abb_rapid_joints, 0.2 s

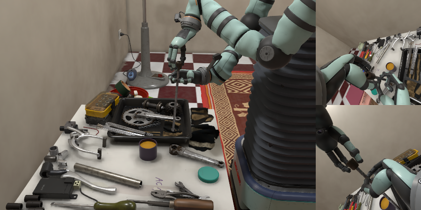R joints 32 11 -57 69 62 41 31, 492 79 605, 37 93 0, 93 -37 0, 0, tips 15 30 90, 16 44 91, 5 38 53. L joints 40 -3 -30 97 43 -165 160, 487 71 661, -1 -1 -100, -52 -86 2, 39, tips 13 -13 105, 18 -65 106, 3 -64 106. Torso joints 117. Camera 483 937 969, 7 -88 -46, -100 -8 0
T_ROB_R: MoveAbsJ [31.6,11.5,-57.4,69.3,61.8,40.5,30.6], vmax, fine, tool0;
T_ROB_R: g_MoveTo 0.0;
T_ROB_R: Set_thumb [15.0,29.6,89.8];
T_ROB_R: Set_index [15.9,44.3,91.3];
T_ROB_R: Set_middle [5.4,37.5,52.5];
T_ROB_L: MoveAbsJ [39.5,-3.2,-30.1,96.5,43.1,-164.6,159.7], vmax, fine, tool0;
T_ROB_L: g_MoveTo 38.6;
T_ROB_L: Set_thumb [13.0,-13.5,105.0];
T_ROB_L: Set_index [17.6,-64.9,105.5];
T_ROB_L: Set_middle [3.2,-64.3,105.5];
Set_torso [117.4];

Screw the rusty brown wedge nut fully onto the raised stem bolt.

T_ROB_R: MoveAbsJ [31.5,11.5,-57.4,69.4,61.9,40.5,30.5], vmax, fine, tool0;
T_ROB_R: g_MoveTo 0.3;
T_ROB_R: Set_thumb [16.3,37.9,85.8];
T_ROB_R: Set_index [17.8,35.5,85.7];
T_ROB_R: Set_middle [5.4,37.6,52.5];
T_ROB_L: MoveAbsJ [39.2,-4.1,-29.9,96.1,41.1,-165.0,159.8], vmax, fine, tool0;
T_ROB_L: Set_thumb [13.0,-12.6,105.0];
T_ROB_L: Set_index [17.7,-64.9,105.7];
T_ROB_L: Set_middle [3.2,-63.6,105.5];
